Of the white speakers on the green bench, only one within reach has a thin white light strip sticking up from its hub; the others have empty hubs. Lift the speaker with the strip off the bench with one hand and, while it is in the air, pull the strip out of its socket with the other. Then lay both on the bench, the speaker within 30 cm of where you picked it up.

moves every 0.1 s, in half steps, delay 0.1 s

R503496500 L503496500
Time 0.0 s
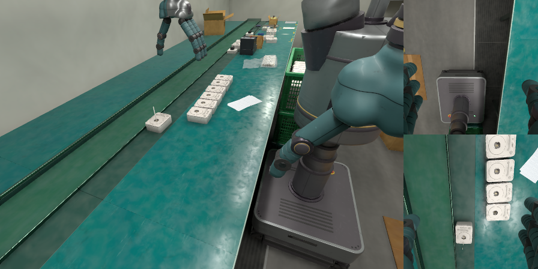C537 R468566510500600500592500461202t500381732i537616735m500616735r463616735e516407440 L562573307500600500408500540202t500620732i537383734m500383734r463383734e628410356

Ri500504499r500504499
Ri500517493r500517493
Ri500527487r500527487
Ri500536478r500536478
hold
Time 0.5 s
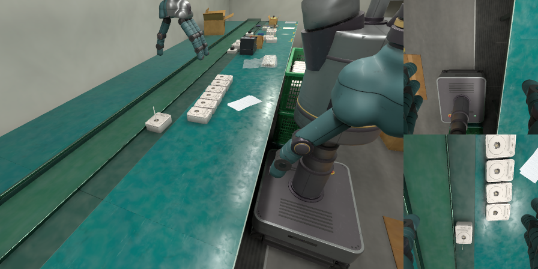C537 R468566510500600500592500462202t500381732i537632728m500616735r463632728e516407440 L562573307500600500408500540202t500620732i537383734m500383734r463383734e628410356

Ri500518487r500518487
Ri500510492r500510492
Ri500506495r500506495
hold
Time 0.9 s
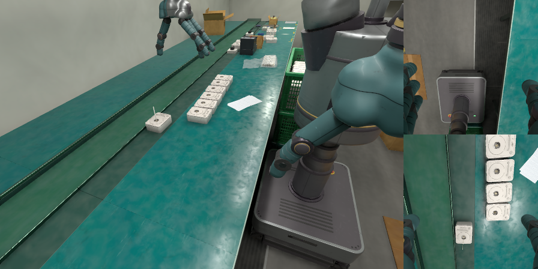C537 R468566510500600500592500462202t500380732i537661709m500616735r463661709e516407440 L562573307500600500408500540202t500620732i537383734m500383734r463383734e628410356

Li500497499r500497499
Li500483493r500483493
Li500472487r500472487
Li500463478r500463478
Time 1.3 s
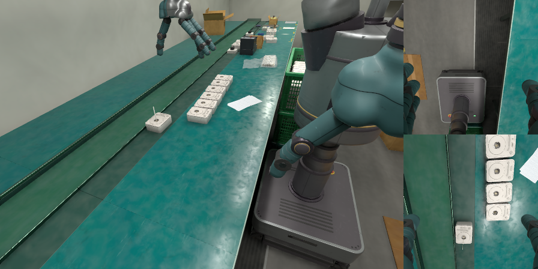C537 R468566510500600500592500462202t500381732i537664707m500616735r463664707e516407440 L562573307500600500408500540202t500620732i537373731m500383734r463373731e628410356

Li500474482r500474482
Li500481485r500481485
hold
hold
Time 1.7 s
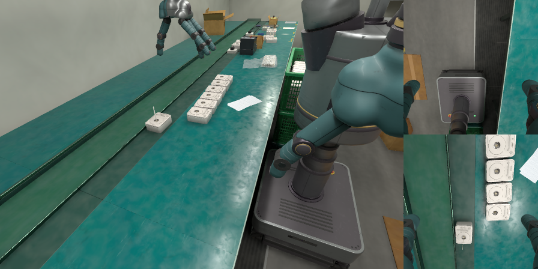C537 R468566510500600500592500462202t500381732i537664707m500616735r463664707e516407440 L562573307500600500408500540202t500620732i537339709m500383734r463339709e628410356

R502496499500498500500 Lt500499500m500501500
R496496491502492499500t500506500m500494500 Lt500494500m500506500
R489496478504484499500t500512500m500489500 Lt500489500m500512500
R479498463508476497500t500511500m500489500 Lt500489500m500512500
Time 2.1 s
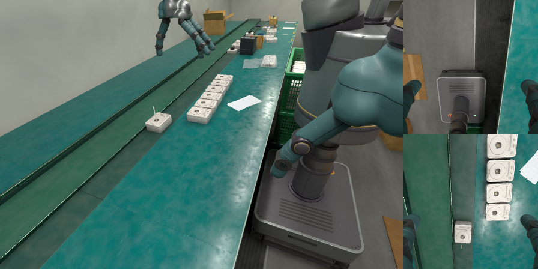C537 R467566509501600501594500465200t500384732i537664707m500612735r463664707e516407439 L562573307500600500408500540199t500616732i537336707m500388735r463336707e628410356

R474498452511470494500t500509499m500489499 Lt500491500m500511500
R470498450512466496500t500507499m500490499 Lt500493500m500511500
R471498452512466499500t500506500m500496500 Lt500494500m500511500
R473500455512466499500t500506500m500497500 Lt500494499m500511499
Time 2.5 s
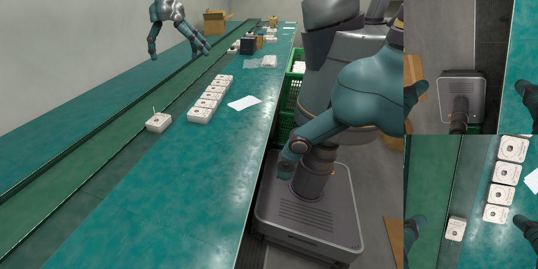C537 R461566499502600509599499488172t500397732i537664707m500597734r463664707e518408430 L561573307500600500408500540172t500604733i537336707m500404735r463336707e628410356

R475500454512466499500t500502502i500497502m500489502r500497502 Lt500493499m500511500
R475502454512466499500t500498500i500501500m500498500r500501500 Lt500492499m500512500
R476504455510468500500t500502500 Lt500491500m500513500
R476508455511468502500t500507501i500498502m500492501r500498502 Lt500491500m500505500
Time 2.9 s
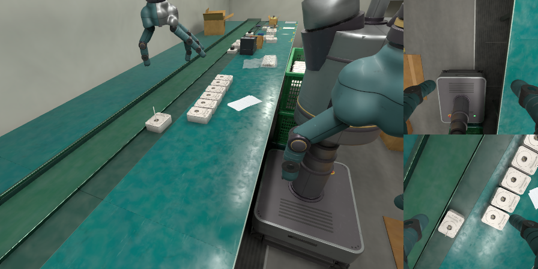C537 R455567489500598518599497514166t500398733i537664707m500592735r463664707e521410419 L562573307500600500408500540149t500595732i537336707m500418735r463336707e628410356

R477508457511466502500t500502499i500500501m500502499r500500501 Lt500491500m500505500
R480510457510466503500t500501499 Lt500491500
R480512460511468504500m500506499r500502498 Lt500490500
R479516463511468504500 Lt500501500m500502500
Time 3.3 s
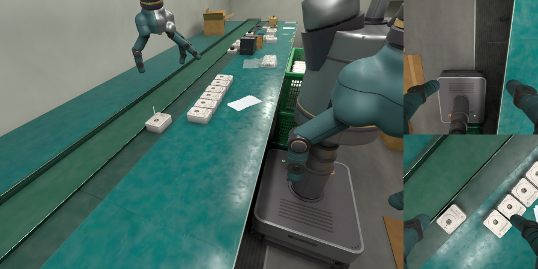C537 R449571478492596527591496542164t500402732i537664707m500594734r463663707e524412409 L562573307500600500408500540131t500584732i537336707m500425734r463336707e628410356

R481520462509466506500 Lt500496501i500504503m500512500r500504503
R483524465509466506500 Lt500499500i500499500m500501500r500499500
R486524468510468507500 Lt500494500m500497500
R487528470509468508500 Lt500495499m500494500
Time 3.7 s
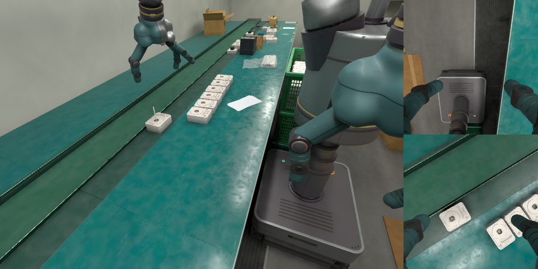C537 R445576471483594530579494561165t500402732i537664707m500595734r463664706e525413406 L562573307500600500408500540124t500582732i537337707m500430735r463337707e628410356

R488534471509466508500
R490540477507466510500 Lt500498500
R490542477506466508500
R494546482506466508500
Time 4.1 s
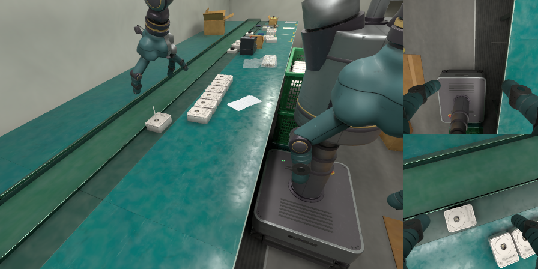C537 R441585465470590531561493579165t500402732i537664707m500595734r463664706e524414406 L562573307500600500408500540124t500578732i537335706m500426735r463335706e628410356

R495552484504468509500
R495564484502474509500
R495572486500482507500
R497576490e446564511
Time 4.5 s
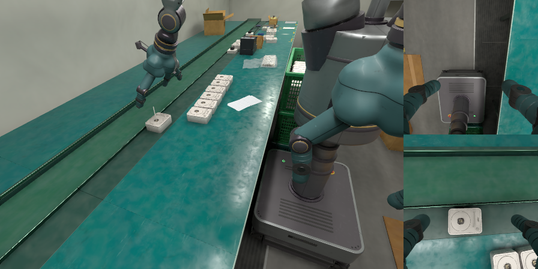C537 R438598461458587527542492590165t500402732i537664707m500595734r463664706e515419413 L562573307500600500408500540124t500578732i537335706m500426735r463335706e628410356

R501572494e452566503
R502558499497500500500e461554505
R502540503e470540507 L504496502
R504518502
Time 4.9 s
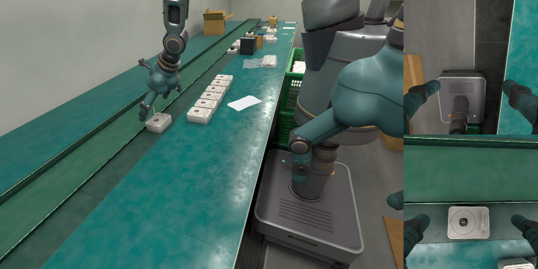C537 R438613459457586527541492591165t500402732i537664707m500595734r463664706e506432412 L561573307500600500408500540124t500578732i537335706m500426735r463335706e628410356

R506504501
hold
hold
hold
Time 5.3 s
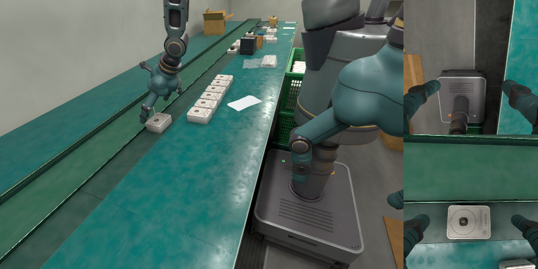C537 R438615459457586526541493591165t500402732i537664707m500595734r463664706e504434413 L562573307500600500408500540124t500578732i537335706m500426735r463335706e628410356

hold
R502494503 L504496502
R502492503 L505494504
hold
